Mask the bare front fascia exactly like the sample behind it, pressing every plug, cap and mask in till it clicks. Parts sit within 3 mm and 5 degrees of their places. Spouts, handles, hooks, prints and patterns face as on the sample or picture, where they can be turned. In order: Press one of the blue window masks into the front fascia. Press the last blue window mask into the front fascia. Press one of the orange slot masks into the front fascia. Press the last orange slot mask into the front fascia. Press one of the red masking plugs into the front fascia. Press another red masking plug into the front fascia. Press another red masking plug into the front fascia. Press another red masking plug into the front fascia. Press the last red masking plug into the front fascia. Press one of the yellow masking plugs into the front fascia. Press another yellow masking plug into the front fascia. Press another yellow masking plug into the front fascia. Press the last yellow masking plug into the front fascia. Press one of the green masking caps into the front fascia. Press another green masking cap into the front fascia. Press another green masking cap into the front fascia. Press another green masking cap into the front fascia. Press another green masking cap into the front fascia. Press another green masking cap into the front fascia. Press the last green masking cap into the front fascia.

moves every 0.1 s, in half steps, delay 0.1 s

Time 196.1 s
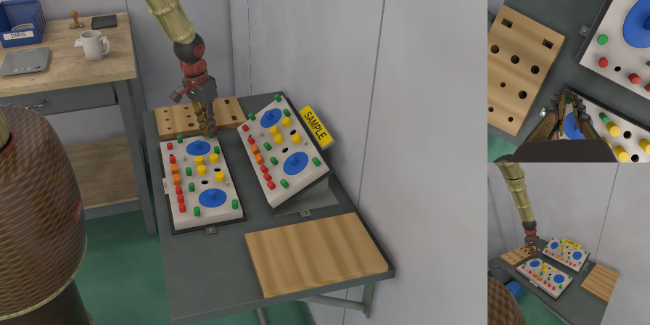C536 R466693561512599511568500427013e421536515

R498494499
hold
hold
R495494496500500500500
hold
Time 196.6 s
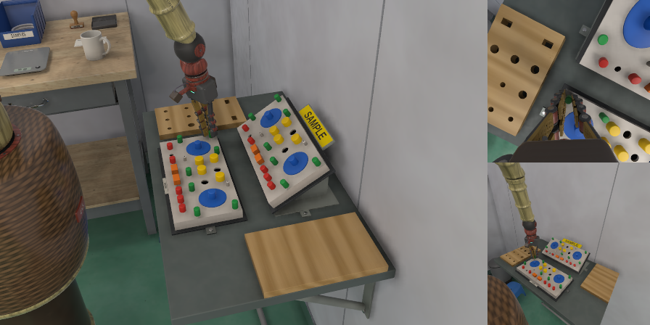C536 R466693561511599510568500427013e420535514

hold
hold
R497496498500500500500
hold
hold
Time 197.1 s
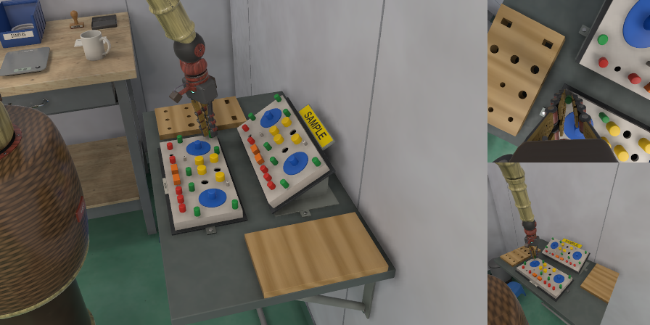C536 R466693561512599510568500427013e420534514

hold
R497496498500500500510
R497496498500500500508
hold
hold
hold
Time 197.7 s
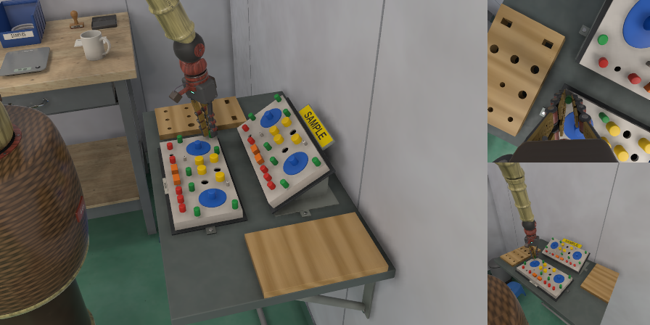C536 R466693561512599510568499427014e420535514

hold
R500490497
R500474497
R500456500502500501540
R498440499500500503540
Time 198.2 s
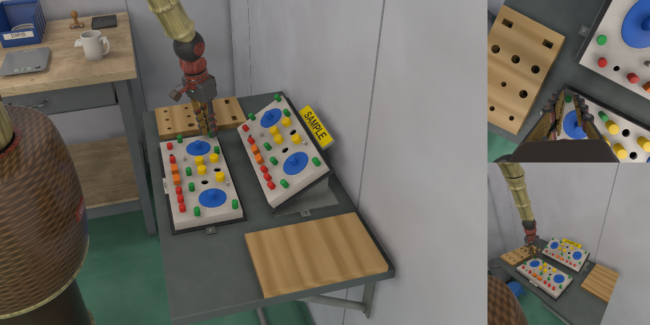C536 R466691560512599510568500427021e420533514

R494426498496500505540
R488414496492500507540
R479408494491500508540
R469408494491500508540
R461412492490500510540
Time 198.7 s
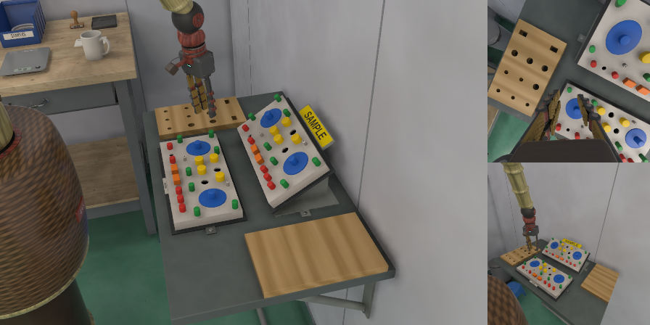C536 R464672560507600507568500427042e414519509

R457424489493500509540
R460438489494500508540
R469458491495500506540
R478472495498500503540
R488486496499500502540
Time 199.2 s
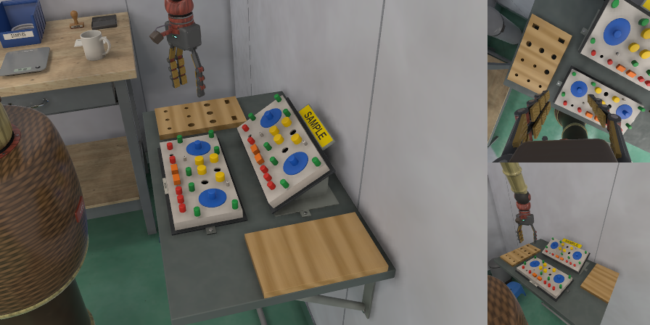C536 R455655558501600501568500427082e406507504

R495494496499500502536
hold
hold
hold
hold
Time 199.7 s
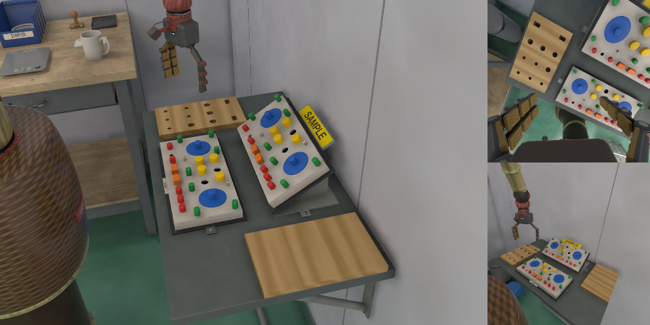C536 R453653558500600500568500427130e406506504

hold
hold
hold
hold
hold
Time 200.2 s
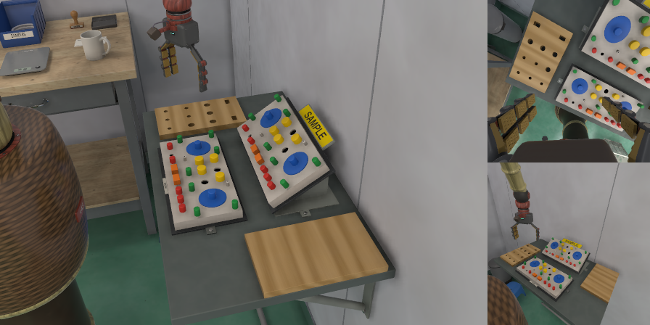C536 R453653558500600500568500427132e406506504

hold
hold
hold
hold
hold
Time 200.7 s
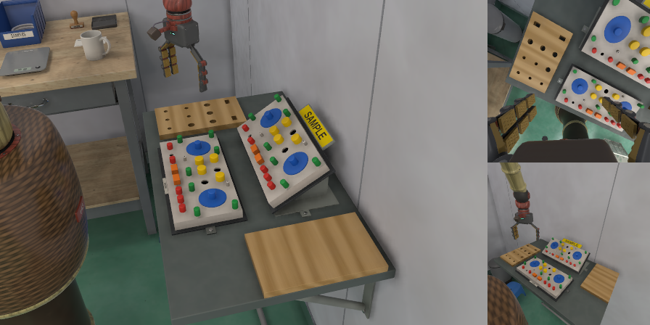C536 R453653558500600500568500427132e406506504

done
